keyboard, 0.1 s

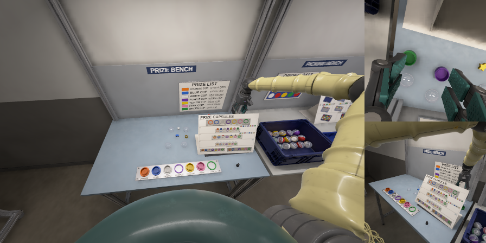R 439 628 724, 0 100 -1, -100 0 -1, 65. Base. Camera 826, 0 71 70, 100 0 0

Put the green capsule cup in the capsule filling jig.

> d10 f23 w8 e1
